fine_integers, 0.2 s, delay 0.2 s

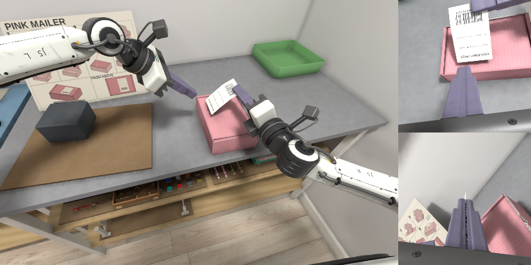R 568 -191 949, 99 16 -4, 4 -47 -88, 0. L 584 -55 943, 24 -64 -73, -97 -19 -15, 0. Base. Head -9 49. Camera 147 -12 1264, 65 -10 -75, -15 -99 0
56775,-19089,94885,-16338,8115,-14171,17,58433,-5457,94297,19885,-17303,9160,0,0,0,0,-1494,8500

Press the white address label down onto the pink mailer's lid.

56685,-19185,93146,-16384,8061,-14154,0,58430,-5465,94304,19884,-17304,9162,22,2,1,1,-1494,8500
